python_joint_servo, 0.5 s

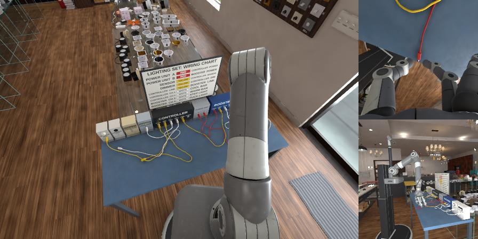R joints -4 54 -29 118 51 31 -31, 458 -167 70, -5 0 -100, 68 -73 -3, 22, tips 0 -24 176, 30 125 157, 0 21 177, -30 125 157. Torso joints 931. Base. Head 5 54. Camera 13 163 970, 58 5 -81, 9 -100 0
arm.servo_j([-0.076, 0.949, -0.509, 2.061, 0.890, 0.534, -0.547])
arm.gripper.move(0.022)
arm.move_thumb(0.000, -0.024, 0.176)
arm.move_index(0.030, 0.125, 0.157)
arm.move_middle(0.000, 0.021, 0.177)
arm.move_ring(-0.030, 0.125, 0.157)
torso.move(0.931)
base.move(0.000, 0.000, 0.000)
head.move(0.089, 0.943)

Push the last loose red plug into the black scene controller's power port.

arm.servo_j([-0.057, 0.994, -0.485, 2.034, 0.936, 0.516, -0.526])
arm.gripper.move(0.023)
arm.move_index(0.030, 0.126, 0.156)
